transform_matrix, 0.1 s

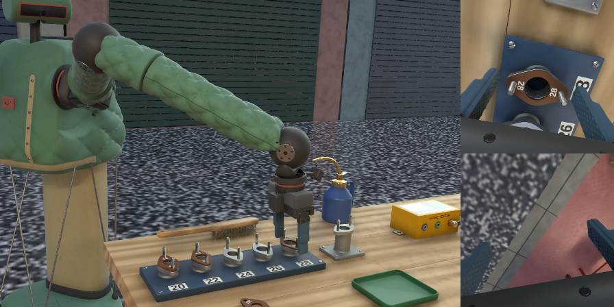R 538 75 332, 0 0 -100, 0 100 0, 110. L 489 1041 45, -7 6 -100, 71 71 -1, 85. Camera 1470 1233 454, -92 -32 -22, -34 94 4
right matrix: -1.000 0.000 -0.002 0.538 0.000 1.000 -0.002 0.075 0.002 -0.002 -1.000 0.332; gripper: 0.110
left matrix: -0.704 0.707 -0.070 0.489 0.704 0.707 0.062 1.041 0.093 -0.005 -0.996 0.045; gripper: 0.085

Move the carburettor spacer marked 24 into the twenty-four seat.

right matrix: -1.000 0.000 -0.001 0.538 0.000 1.000 -0.001 0.075 0.001 -0.001 -1.000 0.332
left matrix: -0.704 0.707 -0.070 0.489 0.704 0.707 0.062 1.041 0.093 -0.005 -0.996 0.051
